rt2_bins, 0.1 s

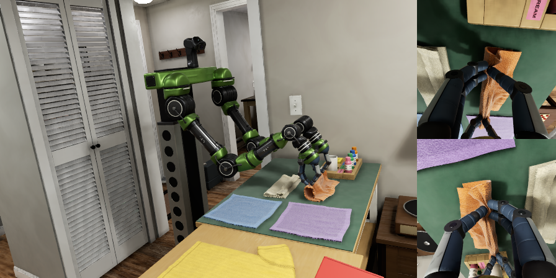R 677 -117 891, 1 0 -100, -100 10 -1, 0, tips 0 -7 146, 12 10 147, -12 11 147. L 678 52 890, 0 0 -100, 100 -3 0, 0, tips 0 11 146, 12 -5 147, -12 -5 148. Base. Camera 1072 -1461 1437, -54 81 -22, 84 53 -12

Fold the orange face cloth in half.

0 123 128 124 128 128 128 255 128 128 128 128 128 128 128 128 128 124 128 124 128 128 128 255 128 128 128 128 128 128 128 128 128 128 128 128
